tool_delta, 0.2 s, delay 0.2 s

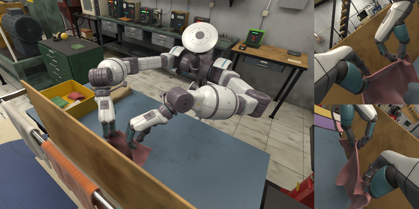R -178 565 511, 1 100 -6, 18 -6 -98, 0, tips 22 52 151, 32 70 155, 6 68 153. L -62 529 429, -27 95 -15, 83 30 46, 0, tips 22 -50 152, 31 -69 154, 6 -64 153. Base. Camera 825, 3 61 79, 100 -5 0

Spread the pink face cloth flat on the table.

R527473543500500500500t502523490i498480492m501495498 L514549529500500500501t502475489i498519492m500505498 B500500500
